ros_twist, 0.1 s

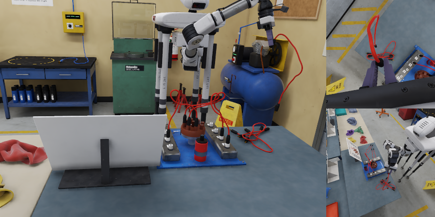R 674 270 502, 20 26 -95, 80 -61 1, 15. Base. Camera 1870 -416 605, -93 14 -33, 14 99 4

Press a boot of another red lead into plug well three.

twist: {linear: {x: 0.000, y: 0.000, z: 0.000}, angular: {x: 0.00, y: 0.00, z: 0.00}}
gripper: {position: 0.000}
cmd_vel: {linear: {x: 0.000, y: 0.000}, angular: {z: 0.00}}
